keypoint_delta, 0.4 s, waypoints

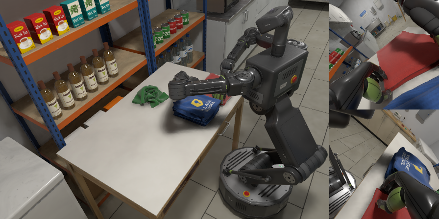R 269 1020 1273, 5 100 7, -57 9 -82, 31, tips 15 24 124, 21 70 125, 4 70 125, -12 70 122, -28 72 109. L 105 1019 1390, 7 99 12, -57 14 -81, 31, tips 15 -24 125, 21 -70 125, 4 -70 125, -12 -71 121, -28 -72 110. Base. Camera 1872, -6 64 77, 100 10 0

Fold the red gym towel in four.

R501507501501500503496501495t500500500i500500500m500500500r500500500l500500500 L501507500497501498502499505t500500500i500500500m500500500r500500500l500500500 B500500500
